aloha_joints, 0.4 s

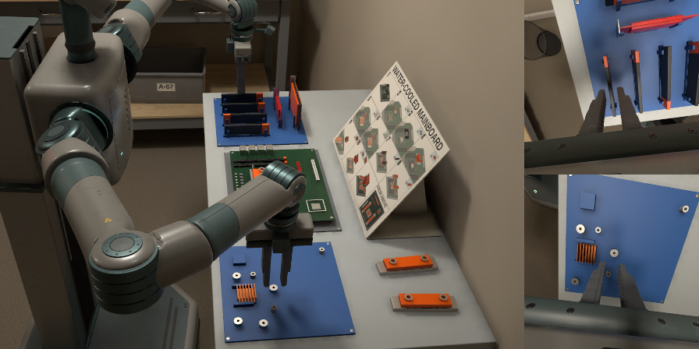R joints 112 66 -110 119 -82 86 -45, 500 -376 921, 0 1 -100, 99 11 0, 25. L joints 114 82 -107 132 97 -93 56, 403 424 923, 0 0 -100, 10 -99 0, 23. Torso joints 618. Base. Camera 444 -1229 1863, 2 79 -61, 100 0 4
[1.986, 1.427, -1.862, 2.298, 1.695, -1.621, 0.971, 0.18, 1.952, 1.156, -1.912, 2.073, -1.424, 1.500, -0.791, 0.19, 0.618, 0.000, 0.000, 0.000]

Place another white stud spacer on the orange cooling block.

[1.987, 1.426, -1.862, 2.298, 1.695, -1.622, 0.972, 0.18, 1.924, 1.206, -1.943, 2.050, -1.479, 1.478, -0.861, 0.19, 0.617, 0.000, 0.000, 0.000]
